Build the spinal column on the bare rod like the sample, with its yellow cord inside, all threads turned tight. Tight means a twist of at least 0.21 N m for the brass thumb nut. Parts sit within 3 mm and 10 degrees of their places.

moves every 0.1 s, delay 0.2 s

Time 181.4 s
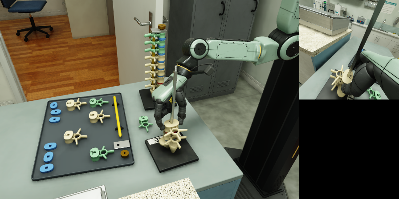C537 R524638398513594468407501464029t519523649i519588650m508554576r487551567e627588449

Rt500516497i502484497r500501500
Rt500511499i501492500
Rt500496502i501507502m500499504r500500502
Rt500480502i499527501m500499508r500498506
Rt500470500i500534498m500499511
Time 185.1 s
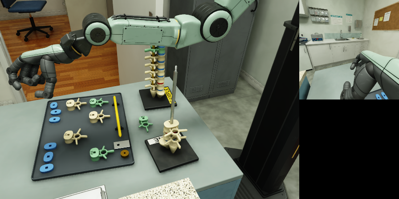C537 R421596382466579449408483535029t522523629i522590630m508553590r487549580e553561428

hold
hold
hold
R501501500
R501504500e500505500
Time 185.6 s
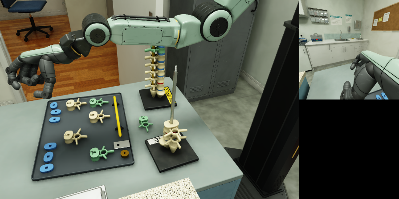C537 R421596382466579449408483535029t522523628i522590630m508553590r487549580e552561428

R500508500e500509500
R499513500e500513500
R499517500e500517500
R500521500e500520500
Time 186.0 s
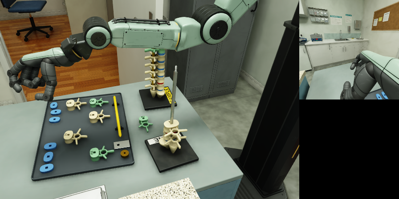C537 R421598382466579449408483535029t522523628i522590630m508553590r487549580e552563428

R500524500e500521500
R500524500e500521500
R500522500e500521500
R500520500e501521500
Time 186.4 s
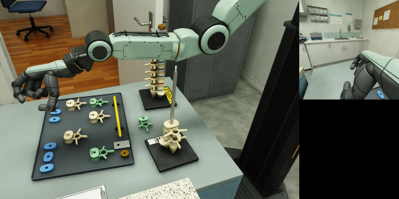C537 R421610382466579449408483535029t522523628i522590630m508553590r487549580e552574428

R501522500e501521500
R501520500e500520500
R500518500e500519500
R500518500e500519500
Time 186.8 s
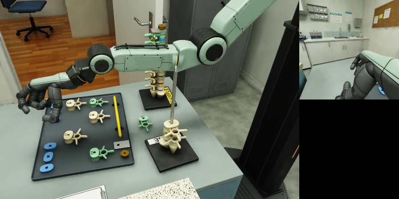C537 R422620382466579449408483535029t522523628i522590630m508553590r487549580e553583428

R500520500e500519500
R500519500e500519500
R500517500e500519500
R500519500e500519500
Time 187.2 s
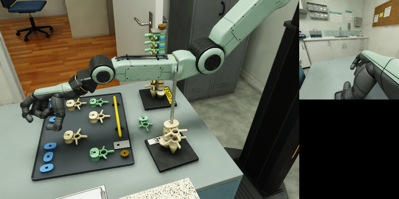C537 R421627382466579449408483535029t522523628i522590630m508553590r487549580e552590428

R500520500e500519500
R500518500e500520500
R500518500e500520500
R500520500e500520500
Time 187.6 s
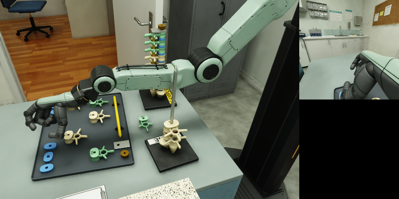C537 R421636382466579449408483535029t522523628i522590630m508553590r487549580e552598428

R500520500e500520500
R500521500e500520500
R500520500e500520500
R500520500e500520500
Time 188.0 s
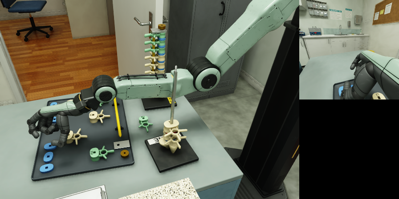C537 R421646382466579449408483535029t522523628i522590630m508553590r487549580e552610428

R500518500e500520500
R500519500e500520500
R500519500e500520500
R500517500e500520500
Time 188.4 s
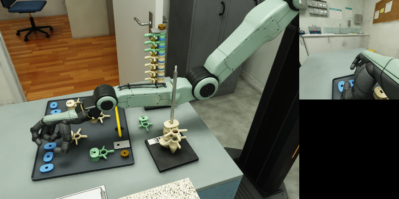C537 R421653382466579449408483535029t522523628i522590630m508553590r487549580e552616428

R500512500e500519500
R500508500e500512500
hold
hold
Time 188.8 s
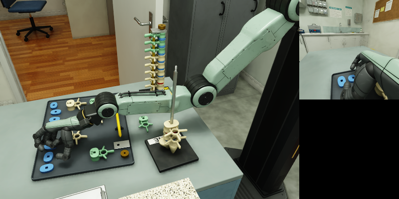C537 R421660382466579449408483535029t522523628i522590630m508553590r487549580e552625428

R501501500
hold
hold
R491504496
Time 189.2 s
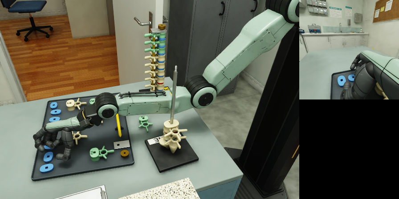C537 R421661382466579449408483535029t522523628i522590630m508553590r487549580e552626428

R481507493
R478509492
R480510492500501500500
R486509494
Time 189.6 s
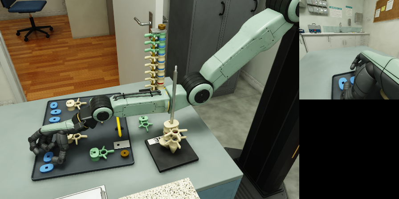C537 R416662379466579449408483535029t522523628i522590630m508553590r487549580e548622426

R494509497
R503508501
R511505504
R517505506
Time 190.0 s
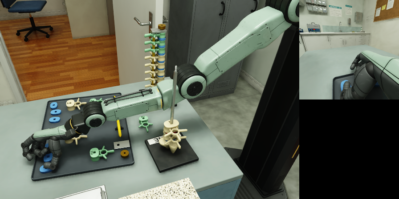C537 R411666377465579449408483536029t522523628i522590630m508553590r487549580e540612424

R520504507
R520504507t497499501
R520504507
R516499506t497498501
